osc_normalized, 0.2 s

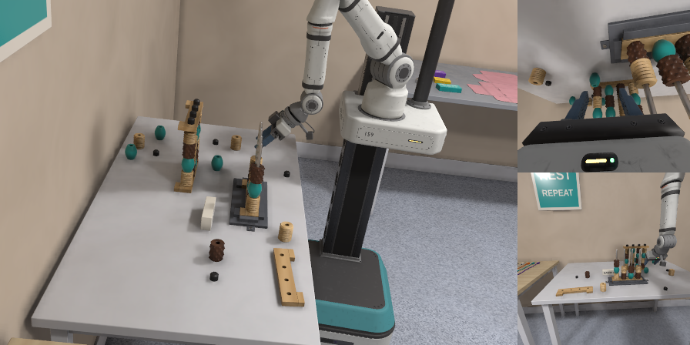R 231 -399 144, 1 -66 -75, 100 3 -2, 57. Base. Camera 1951 -324 916, -89 -3 -46, -10 99 12

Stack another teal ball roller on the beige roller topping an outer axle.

[-0.084, -0.270, -0.079, -0.008, -0.007, -0.017, -0.03, 0.000, 0.000, 0.000]
